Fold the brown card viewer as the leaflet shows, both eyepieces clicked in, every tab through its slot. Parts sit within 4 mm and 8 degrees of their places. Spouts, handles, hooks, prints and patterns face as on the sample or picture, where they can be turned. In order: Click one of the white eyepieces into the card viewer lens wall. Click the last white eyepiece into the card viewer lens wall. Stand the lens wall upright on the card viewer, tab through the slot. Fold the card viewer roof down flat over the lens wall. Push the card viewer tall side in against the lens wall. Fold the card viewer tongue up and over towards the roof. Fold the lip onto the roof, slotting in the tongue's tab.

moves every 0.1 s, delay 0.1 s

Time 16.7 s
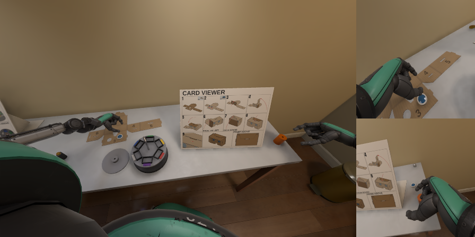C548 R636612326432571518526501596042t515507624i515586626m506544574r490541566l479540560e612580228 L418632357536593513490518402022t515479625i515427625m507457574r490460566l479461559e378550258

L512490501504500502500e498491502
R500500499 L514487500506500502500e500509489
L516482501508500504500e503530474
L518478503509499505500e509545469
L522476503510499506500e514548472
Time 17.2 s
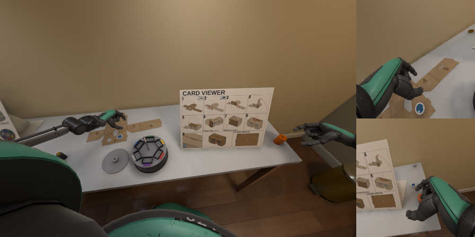C548 R636612326432571518526501596042t515507624i515586626m506544574r490541566l479540560e612580228 L424625358530593523489528404022t515479625i515427625m507457574r490460566l479461559e378552254

L527472504513499507500
L526473504513499507500
L515483503
L504495501502500502500
hold
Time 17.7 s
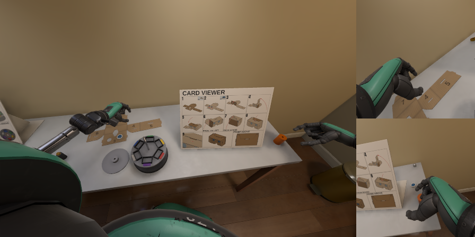C548 R636612326432571518526501596042t515507624i515586626m506544574r490541566l479540560e612580228 L434613361520590539488542410022t515479625i515427625m507457574r490460566l479461559e386573243

hold
B502499502
B508496509
B517491520
B527487531
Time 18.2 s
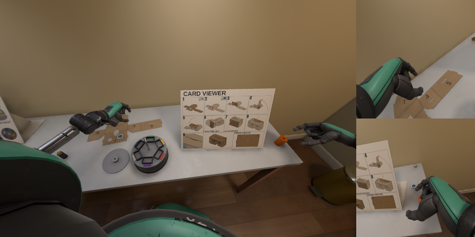C547 R636612326432571518526501596042t515507624i515586626m506544574r490541566l479539560e612580227 L434613361520589540488543410022t515479625i515427625m507457574r490460566l479461559e386573245

B534484539
B538482542
B536483541
B531485535
B523489527
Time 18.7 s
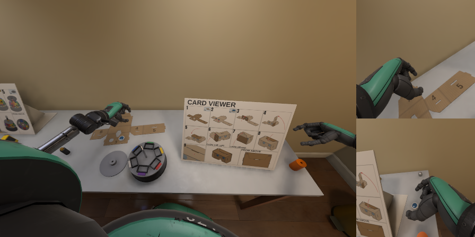C548 R636613326431570518526501596042t515507624i515586626m506544574r490541566l479540560e610580224 L434613361520590539487542410022t515479625i515427625m507457574r490460566l479461559e384572243

B513494515
hold
hold
hold
hold
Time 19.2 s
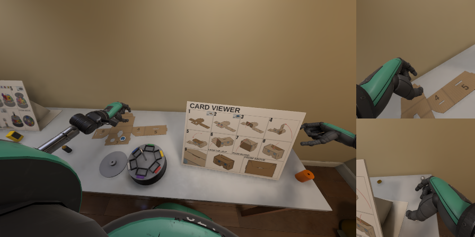C548 R636612326432571518526501596042t515507624i515586626m506544574r490541566l479540560e613580228 L434613361520590540488542410022t515479625i515427625m507457574r490460566l479461559e387573244

hold
hold
hold
hold
R499500499
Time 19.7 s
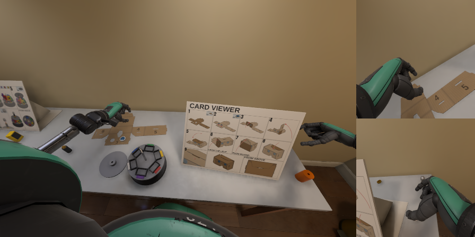C548 R636612326432571518526501596042t515507624i515586626m506544574r490541566l479540560e612580228 L434613361520590539487542410022t515479625i515427625m507457574r490460566l479461559e386573243

R500506500e498508502 L500505500e503509499
R500515500e496519504 L500514500e506522497
R500523501e496528505 L500524500e508531496
R500527501499500500500e496530504 L500527501500500500500e508533497
R500527500e497530504 L500527501e508532498
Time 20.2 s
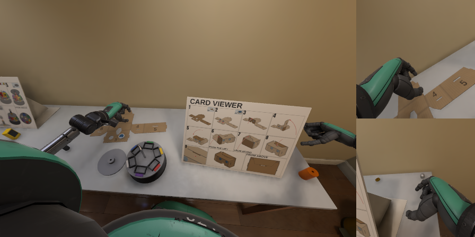C549 R635614324432571518526501596042t515507624i515586626m506544574r490541566l479540560e610580227 L433615359520590539487542410022t515479625i515427625m507457574r490460566l479461559e388574240

R500522500e498528502 L500522500e506528498
R500520500e498528502 L500519499e506527498
R500515500501500500500e499527501 L500516499e506526497
R500508500e500523500 L500509500e505523498
R500500500e500511501 L500501501e503512499
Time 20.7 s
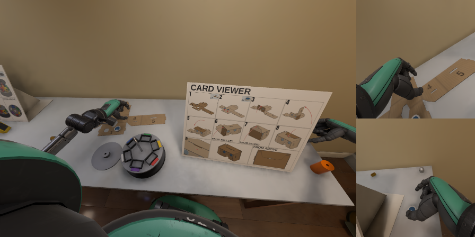C551 R634612320432571518526501596042t515507624i515586626m506544574r490541566l479540560e608582224 L432613354520590539488542410022t515479625i515427625m507457574r490460566l479461559e390576234

hold
L500498499
hold
R500501500
R499512497
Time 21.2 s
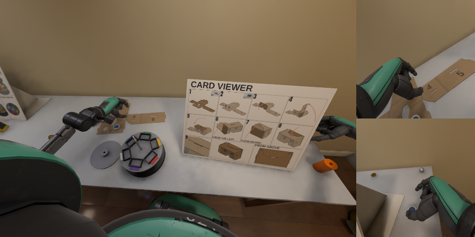C551 R634610319432571518526501596042t515507624i515586626m506544574r490541566l479540560e607584224 L432611354520590539488542410022t515479625i515427625m507457574r490460566l479461559e391578233

R496532490
R494536487
R497521492 L500500500
hold
hold
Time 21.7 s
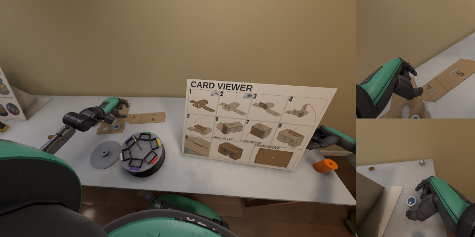C551 R632621315431571518526501596042t515507624i515586626m506544574r490541566l479540560e605587221 L432611354520590539488542410022t515479625i515427625m507457574r490460566l479461559e391578233

hold
R496502500t500506500i500495500
R493504501t500512500i500490500
R493508501t500512500i500489500
R497510501t500510500i500488500
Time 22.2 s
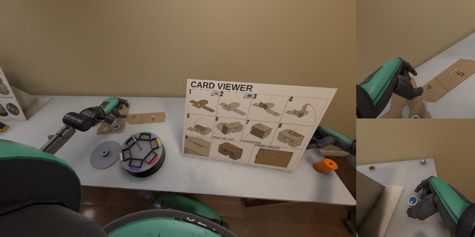C551 R630623316432571518526501596028t515517624i515577626m506544574r490541566l479539560e604588220 L432611354520590539488542410022t515479625i515427625m507457574r490460566l479461559e391578233

R499508500t500509500i500487500
R500504500t500509500i500487500
Rt500510500i500493499
Rt500501499
Rt500506498i501489497m500500498r500500498l500500498
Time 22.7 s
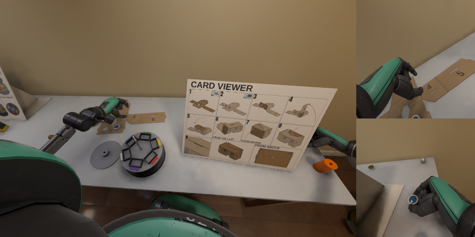C551 R630624316432571518526500596016t515525625i515568626m506544574r490541566l479539560e603588221 L432611354520590539488542410022t515479625i515427625m507457574r490460566l479461559e391578234

Rt501511496i502484495m500500497r500500497
Rt501513496i502484495m500500497l501500497
Rt501515496i502484495m500500497r500500497
Ri502485496m500500497r500500497l501500498
Rm500500497r500500497l500500498
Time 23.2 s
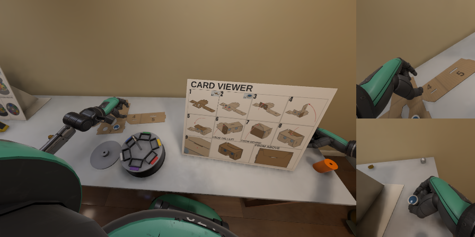C551 R630624316432571518526501596015t515524624i516566625m506544570r490540562l479540557e603588221 L432611354520590539488542410022t515479625i515427625m507457574r490460566l479461559e391578233

R499500499m500500497r500500497l500500498
R499497499
R498489497m500500497r500501497l500501498
R497479493t501511498i501489497m500500497l500501498
R495470484t500507499i500493498r499501498l500501498
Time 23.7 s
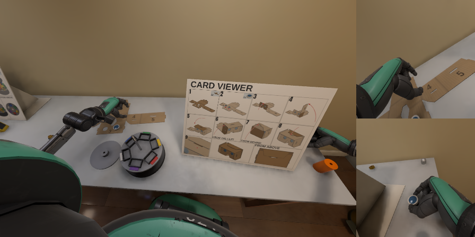C551 R629620314432571518526501596016t515524624i516566626m507544565r491541558l479541553e603588218 L432611354520590539488542410022t515479625i515427625m507457574r490460566l479461559e391578233

R492462477i500492498m500501499r499501499l500501499
R490459473t501510498i501491498m500501499
R490458472t501512498i501489498r500502499l500501499
R490457471t501513497i502488497
R489457472t501514497i502486496
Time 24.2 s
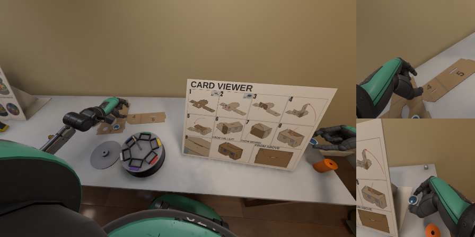C551 R625602303432571518527501596016t515524624i515566626m507545563r490543556l478542551e604588206 L432611354520590539488542410022t515479625i515427625m507457574r490460566l479461559e391578233

R489457472500499501500t501515496i502484495
R490458472m500500499
R490458472
R491460473t501514497
R494474483
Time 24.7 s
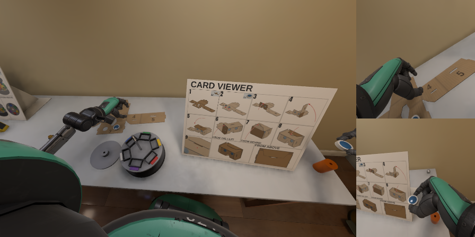C551 R619580288432571518526501596016t515524624i515565626m507545562r490543556l478542551e603586195 L432611354520590539488542410022t515479625i515427625m507457574r490460566l479461559e391578233

hold
R500499500t501516497
Rt501511497i502490497
Rt500507499i501493499m500500501
Rr500499501l500499501 B499502500
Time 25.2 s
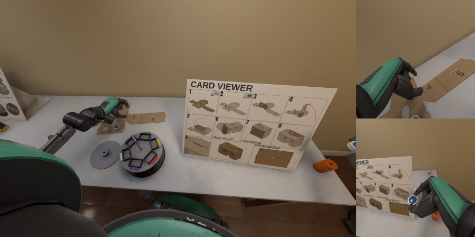C551 R618576285431571518526501597016t515524624i515566626m507545562r490543556l478542551e604585194 L432611354520590539488542410022t515479625i515427625m507457574r490460566l479461559e391578233

Rm500500502 B498506499
Ri501492498 B496511498
B494516498
B493520498
B491524497
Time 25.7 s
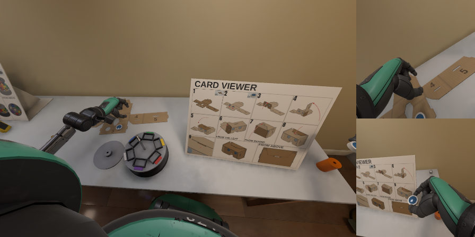C551 R618576285431571518526501597017t515524625i515566626m507545564r490542557l478541552e603585194 L432611354520590539488542410022t515479625i515427625m507457574r490460566l479461559e390578233

B490528496
B488532496
R499499499 B487535496
B485539495
B485542495
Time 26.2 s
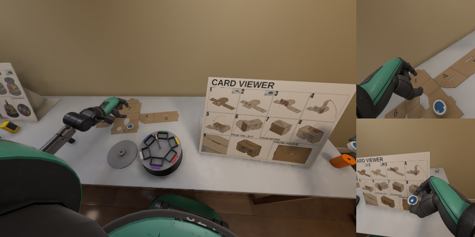C551 R618576285431571518526501597017t515524625i515566626m507545564r490542557l478541552e606585194 L432611354520590539488542410022t515479625i515427625m507457574r490460566l479461559e393578233

B484545495
B483547494
B482549493
B481551493
B481552494
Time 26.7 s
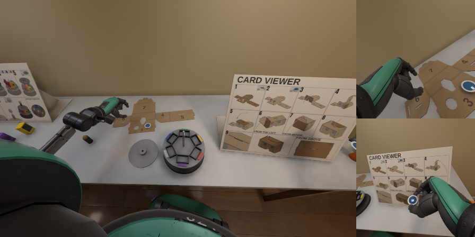C551 R618576285431571518526501597017t515524625i515566626m507545564r490542557l478541552e606585194 L432611354520590539488542410022t515479625i515427625m507457574r490460566l479461559e393578233

B481553494
B481554493
B480554493
B480553493
B480553494
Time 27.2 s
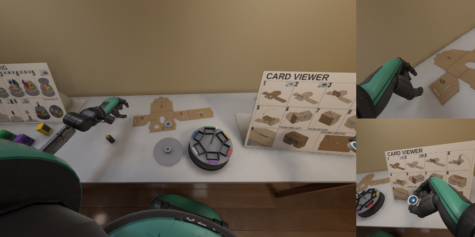C551 R618576285431571518526501597017t515524625i515566626m507545564r490542557l478541552e607585194 L432611354520590539488542410022t515479625i515427625m507457574r490460566l479461559e394578233

B481552494
B482550494
B483548494
B483547494
B484544494
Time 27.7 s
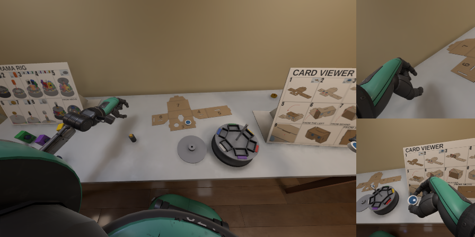C551 R618576285431571518526501597017t515524625i515566626m507545564r490542557l478541552e604585194 L432611354520590539488542410022t515479625i515427625m507457574r490460566l479461559e391578233

B485541494
B486538495
B487534496
B489530497
B490527497
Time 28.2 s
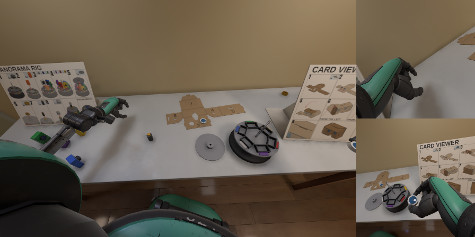C551 R619575285432571518526501597017t515524625i515566626m507545564r490542557l478541552e606585194 L432611354520590539488542410022t515479625i515427625m507457574r490460566l479461559e393578233

B491523497
B493518497
B495514498
B497510499
hold
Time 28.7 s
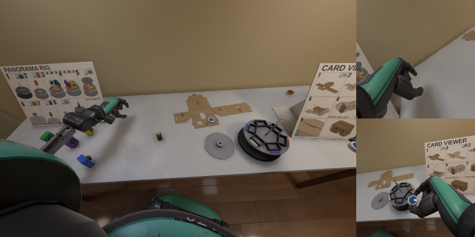C551 R619575285432571518526501597017t515524625i515566626m507545564r490542557l478541552e604585194 L432611354520590539488542410022t515479625i515427625m507457574r490460566l479461559e391578233

hold
hold
hold
hold
hold
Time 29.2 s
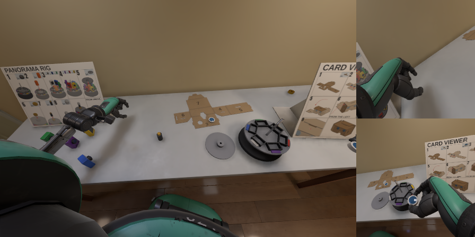C551 R618576285431571518526501597017t515524625i515566626m507545564r490542557l478541552e603585194 L432611354520590539488542410022t515479625i515427625m507457574r490460566l479461559e390578233

hold
hold
hold
Le493491503
Le483477507
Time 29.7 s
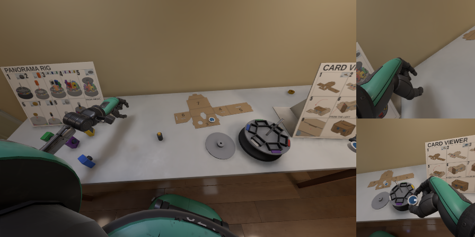C551 R618576285431571518526501597017t515524625i515566626m507545564r490542557l478541552e604585194 L432611354520590539488542410022t515479625i515427625m507457574r490460566l479461559e391578233

Le478467511
Le480466512
L501500500e484469513
Le486471513
Le489473513
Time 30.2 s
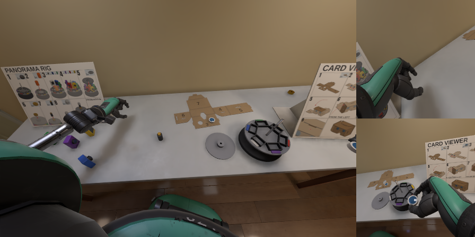C551 R619576285431571518526501597017t515524625i515566626m507545564r490542557l478541552e604585194 L432611354520590540488542410022t515479625i515427625m507457574r490460566l479461559e382563239

L501500500e491475513
L501499500e493477512
R487499507500501500500 L514499494502499499500e499498502
R468497517500502500500 L532496487506497497500e508525488
R456498522500503500500 L543495484508495496500
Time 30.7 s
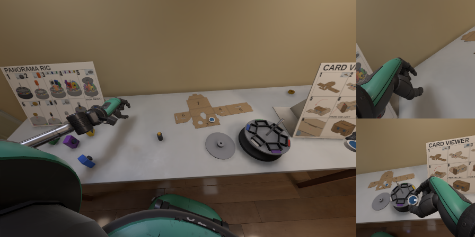C551 R615575287432571518527501596017t515524625i515566626m507545564r490542557l478541552e603585194 L435610352520589542489544411022t515479625i515427625m507457574r490460566l479461559e378553243

R454497523500504500500t501509498m500500501r500500501l501500501 L547493485509495496500
R454498524500504500500t501510498i501491498l501500500 L548494490510496496500
R454497525500504500500t501512497i502490497m500500499r500501499 L549496495510496496500
R455497526501504500500t501513497i502488497 L550497495510496496500e541550493
R457497528501504500500t501514497i502486496l500501499 L550498491509496496500e546545489
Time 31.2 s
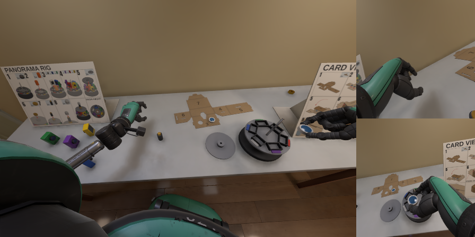C551 R588574301433571523534501594016t515525624i515566626m507545564r490543557l479541552e602588197 L463607347522577560502561421022t515479625i515427625m507457574r490460566l479461559e395584236

R459497531500504500500t501515496i502485495m500500499 L548498484509496496500e551539479
R460497533500504500500 L546499478510496496500e553531471
R460499532501504500500r499500499 L544500473510496496500e551521465
R459501530501504500500i502485496e496506535 L541501470509496496500e547512465
R458508526500504500500 L540502468509496496500e538506471
